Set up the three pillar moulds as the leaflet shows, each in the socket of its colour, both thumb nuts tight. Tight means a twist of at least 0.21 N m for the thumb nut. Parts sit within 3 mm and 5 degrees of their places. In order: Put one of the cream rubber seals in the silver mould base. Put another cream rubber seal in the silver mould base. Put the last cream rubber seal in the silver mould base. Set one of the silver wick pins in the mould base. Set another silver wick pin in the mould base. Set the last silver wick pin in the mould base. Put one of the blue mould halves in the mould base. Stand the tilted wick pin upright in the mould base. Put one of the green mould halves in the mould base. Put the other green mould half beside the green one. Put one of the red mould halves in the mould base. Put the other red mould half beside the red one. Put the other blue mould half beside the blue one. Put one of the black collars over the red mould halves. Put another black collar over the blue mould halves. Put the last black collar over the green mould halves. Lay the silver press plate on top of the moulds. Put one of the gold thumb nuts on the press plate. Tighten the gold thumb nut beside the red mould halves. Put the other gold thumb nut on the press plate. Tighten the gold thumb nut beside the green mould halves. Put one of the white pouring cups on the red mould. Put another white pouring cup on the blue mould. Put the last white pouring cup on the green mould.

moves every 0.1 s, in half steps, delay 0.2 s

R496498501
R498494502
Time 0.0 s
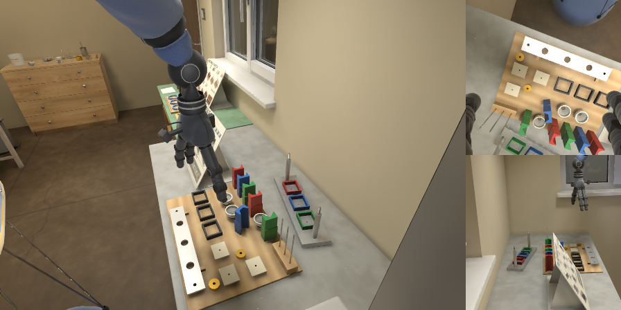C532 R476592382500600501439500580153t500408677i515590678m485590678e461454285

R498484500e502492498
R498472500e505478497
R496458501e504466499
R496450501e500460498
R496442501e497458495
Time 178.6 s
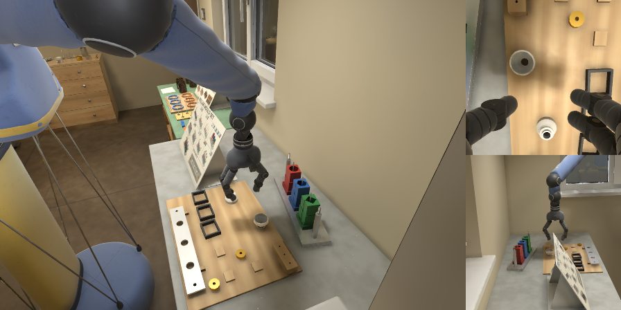C532 R499640418500600500405500468065t500456676i515543678m485543678e465496332

R402552468500490500500e469554452
R418550471500492500500
R436546478500494500500
R461538488
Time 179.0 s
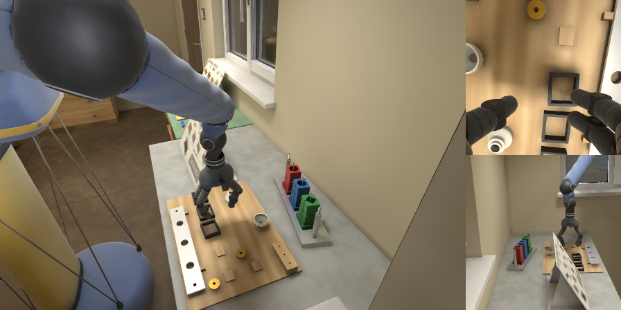C532 R478652410500600500408500461065t500456676i515543678m485543678e459505323

R478528495
R492514499
R496504498
hold
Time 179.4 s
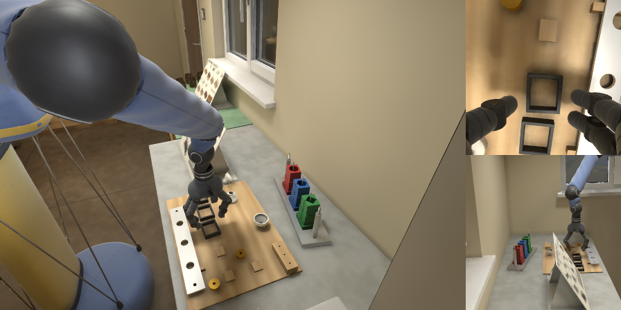C532 R474658409500600500408500460065t500456676i515543678m485543678e458509322

hold
hold
R498506502
R498518502
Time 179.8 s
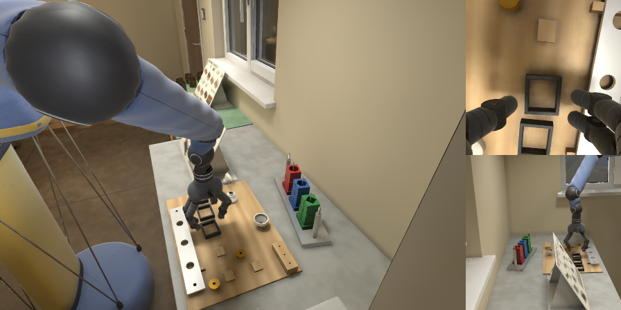C532 R474658409500600500408500461065t500456676i515543678m485543678e458509322

R498526502
R498530502500498500500
R498528500
R498524500e505512510
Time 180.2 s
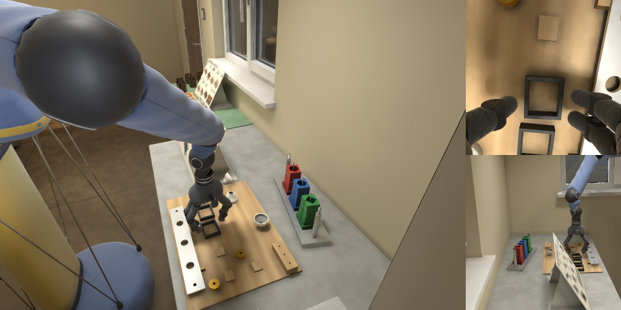C532 R474663409500600500408500460065t500456676i515543678m485543678e459512324

R496516502
R496510502
hold
hold
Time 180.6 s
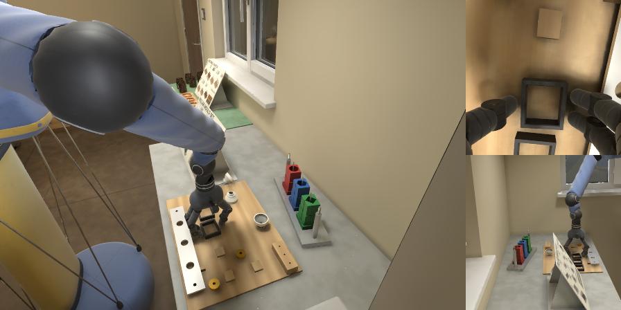C532 R474668409500600500408500460065t500456676i515543678m485543678e460514325

Rt500504500i500496500m500496500
Ri500495500m500495500
Rt500504500
Rt500504500i500495500m500495500
Rt500504500i500495500m500495500
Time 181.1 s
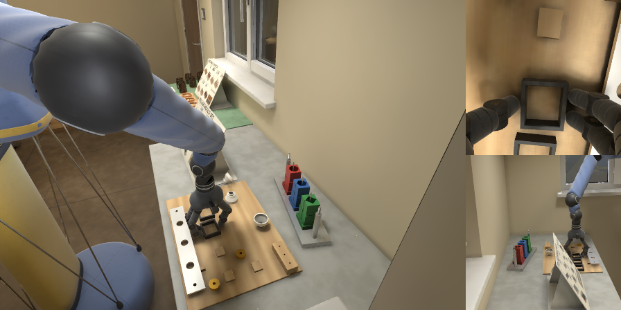C532 R474668409500600500408500460057t500460676i515539678m485539678e460514325

Rt500499500i500495500
Rt500502500i500499500m500499500
Rt500506499i500498499m500498499
Rt500507499
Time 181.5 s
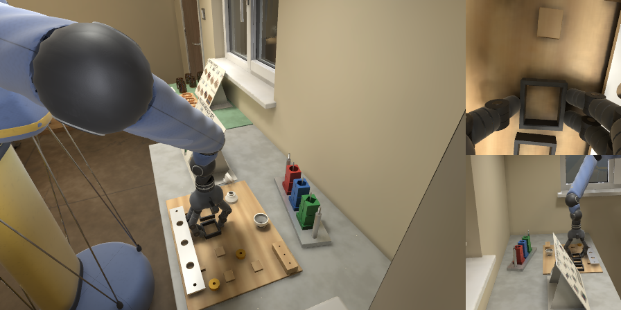C532 R474668409500600500408500460055t500460676i515537678m485537678e460514325

Rt500507499i500496499m500496499
hold
Rt500505499
hold
R498494500
R500484502
R502468506
R515450513500502500500
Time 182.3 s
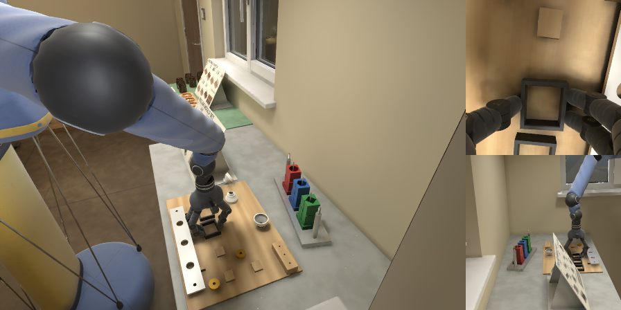C532 R474668409500600500408500460054t500462676i515538678m485537678e460513325

R534436524500504500500
R559430538500506500500e520466529
R579428551498508500500e529464542
R594430560498510500500e534466554
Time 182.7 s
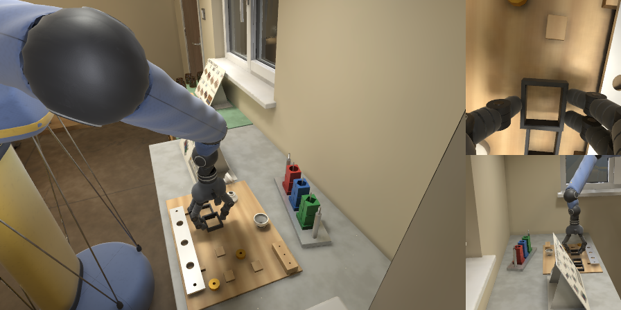C532 R479657412500600500408500461054t500462676i515538678m485537678e461508326

R600436564500510500500e536474566
R602438566500510500500e537476570
R602440564498510500500e535480574
R602442566498510498500e535480580
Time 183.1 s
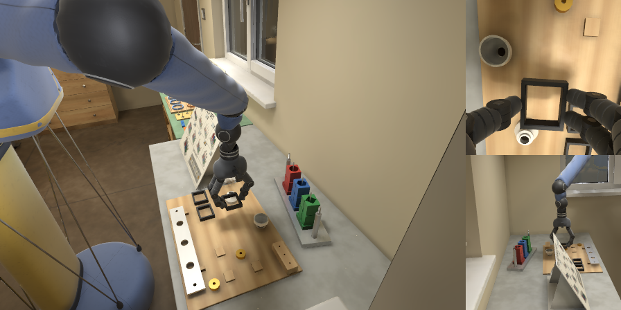C532 R499644425500600501405500468054t500462676i515538678m485537678e468501339

R605442567500510498500e533480582
R605444567500510498500e532482586
R604448565500512498500e530486590
R605456567500512498500
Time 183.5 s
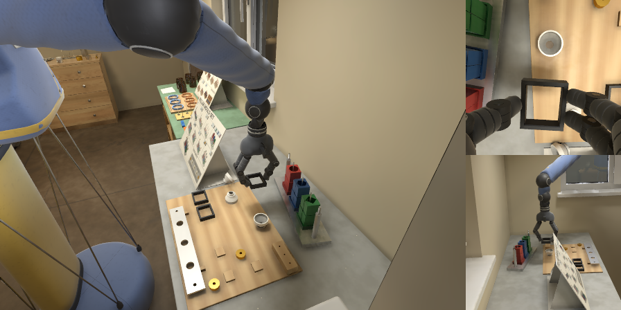C532 R521632438499600500403499475054t500462676i515538678m485537678e475496356

R604462565498510498500
R594486560498508496500
R580510553500508496500
R554536535500506496500
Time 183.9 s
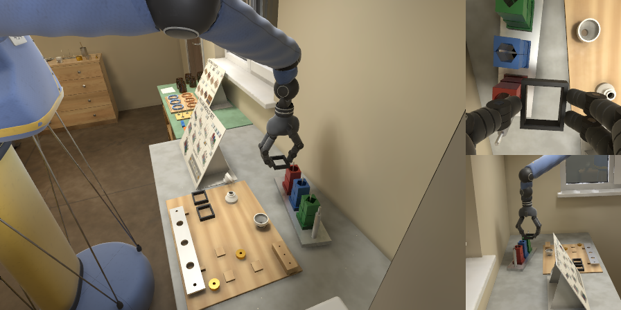C532 R543624452499600500402499483054t500462676i515538678m485537678e480496377

R531548520
R512546507
R500534502
R496518498
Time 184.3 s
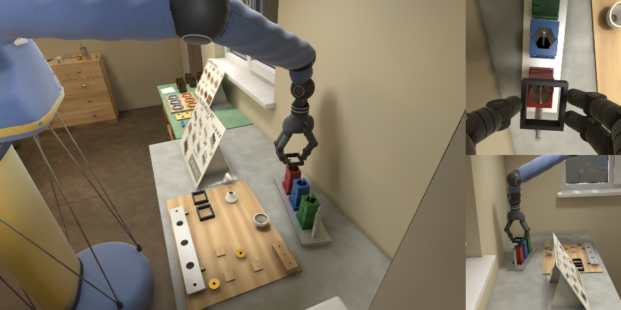C532 R554632459499600500401499486054t500462676i515538678m485537678e482503389

hold
hold
hold
hold
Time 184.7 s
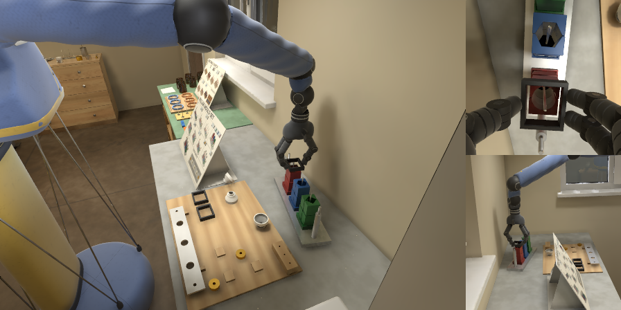C532 R554636459500600500401500486054t500462676i515538678m485537678e482504389

hold
R496498500
hold
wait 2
R498500500500502500500
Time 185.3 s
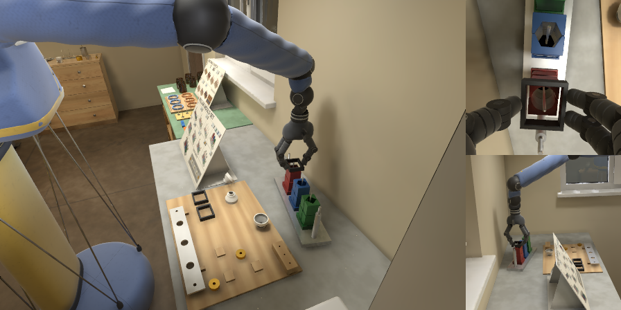C532 R554636458500600500401500486054t500462676i515538678m485537678e481505389

R498504500
R496508500
R496510500
R496510500
R496508500
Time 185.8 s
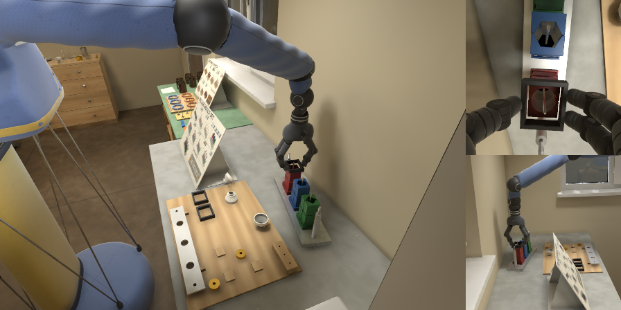C532 R554638458500600500401500487054t500462676i515538678m485537678e481506389

R496506500
R498504500
hold
hold
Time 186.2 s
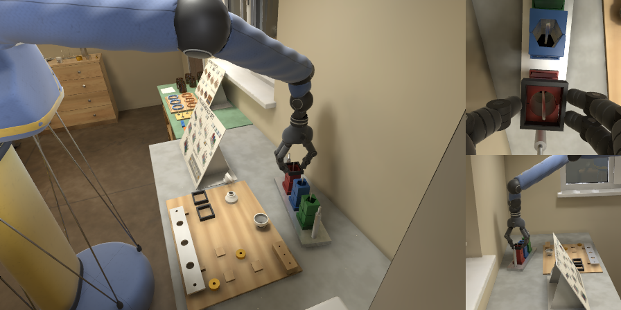C532 R554640458500600500401500487054t500462676i515538678m485537678e481507390

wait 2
R496502502
R496510502
R496518500
R496522500
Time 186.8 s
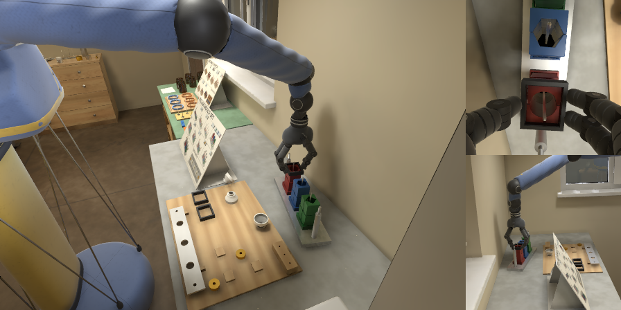C532 R554641458500600500401500487054t500462676i515538678m485537678e481508390

R496524500e499518520
R496522500
R498516502
R496510500
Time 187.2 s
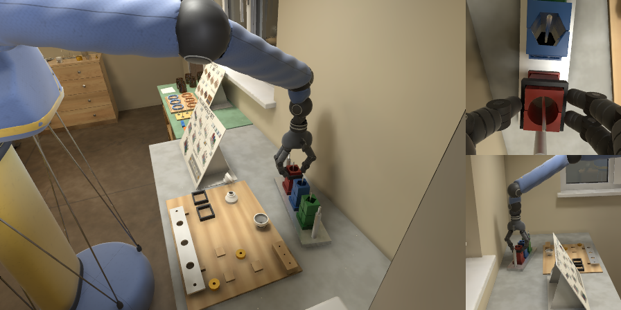C532 R554646458500600500401500487054t500462676i515538678m485537678e481511392

R496506500
R498502500
R498500502
hold
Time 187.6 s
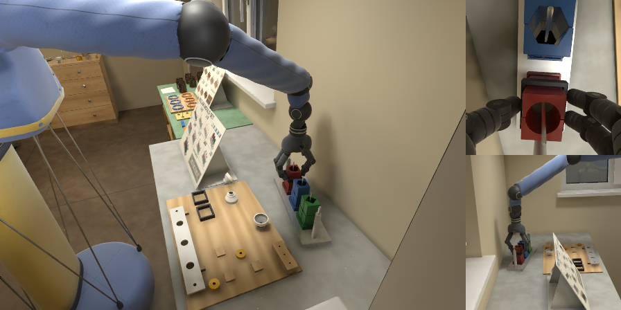C532 R554649458500600500401500487054t500461676i515538678m485537678e481512393

hold
Rt500504500i500497500m500497500
Rt500501500i500499500m500499500
Rt500499500i500501500m500501500
Rt500498500i500502500m500502500
Rt500497500i500503500m500503500
Rt500497500i500503500m500503500
hold
